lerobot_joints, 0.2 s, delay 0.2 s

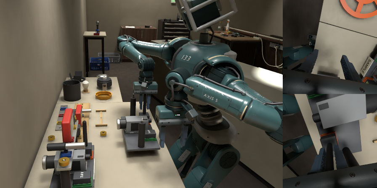R joints 96 31 -99 139 -91 82 19, 256 -81 135, 0 1 -100, 100 -4 0, 22. L joints 112 100 -97 141 99 -102 -47, 249 359 202, 0 1 -100, 100 2 0, 57. Torso joints 404. Base. Camera 480 1034 628, -17 -92 -35, -99 17 4
{"right_j1.pos": 96.0, "right_j2.pos": 31.2, "right_j3.pos": -99.2, "right_j4.pos": 138.7, "right_j5.pos": -91.4, "right_j6.pos": 81.7, "right_j7.pos": 19.3, "right_grip.pos": 20, "left_j1.pos": 111.7, "left_j2.pos": 100.3, "left_j3.pos": -96.6, "left_j4.pos": 140.9, "left_j5.pos": 98.8, "left_j6.pos": -102.5, "left_j7.pos": -47.0, "left_grip.pos": 52, "t1.pos": 404.0, "forward.pos": 0.0, "left.pos": 0.0, "turn_left.pos": 0.0}

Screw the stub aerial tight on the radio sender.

{"right_j1.pos": 96.2, "right_j2.pos": 30.7, "right_j3.pos": -99.4, "right_j4.pos": 138.5, "right_j5.pos": -91.2, "right_j6.pos": 81.8, "right_j7.pos": -33.5, "right_grip.pos": 20, "left_j1.pos": 111.7, "left_j2.pos": 100.4, "left_j3.pos": -96.7, "left_j4.pos": 140.9, "left_j5.pos": 98.6, "left_j6.pos": -102.4, "left_j7.pos": -47.0, "left_grip.pos": 52, "t1.pos": 404.6, "forward.pos": -0.2, "left.pos": 0.0, "turn_left.pos": 0.0}
